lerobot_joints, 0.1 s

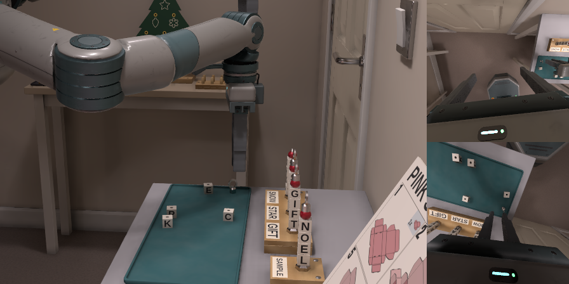R joints 73 47 -71 96 -102 97 49, 635 -312 75, 0 0 -100, 5 100 0, 24. L joints 109 7 -94 63 108 -97 57, 691 -3 314, 0 0 -100, 0 -100 0, 128. Torso joints 650. Camera 485 -1440 468, 8 95 -29, 100 -9 0
{"right_j1.pos": 72.9, "right_j2.pos": 46.7, "right_j3.pos": -71.4, "right_j4.pos": 95.7, "right_j5.pos": -101.6, "right_j6.pos": 96.9, "right_j7.pos": 49.1, "right_grip.pos": 18, "left_j1.pos": 109.1, "left_j2.pos": 7.0, "left_j3.pos": -93.9, "left_j4.pos": 63.2, "left_j5.pos": 107.6, "left_j6.pos": -97.1, "left_j7.pos": 56.8, "left_grip.pos": 100, "t1.pos": 650.4}

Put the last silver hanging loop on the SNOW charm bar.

{"right_j1.pos": 71.8, "right_j2.pos": 46.0, "right_j3.pos": -72.7, "right_j4.pos": 97.8, "right_j5.pos": -102.4, "right_j6.pos": 95.4, "right_j7.pos": 39.0, "right_grip.pos": 18, "left_j1.pos": 109.1, "left_j2.pos": 6.9, "left_j3.pos": -93.9, "left_j4.pos": 63.2, "left_j5.pos": 107.6, "left_j6.pos": -97.1, "left_j7.pos": 56.8, "left_grip.pos": 100, "t1.pos": 650.4}
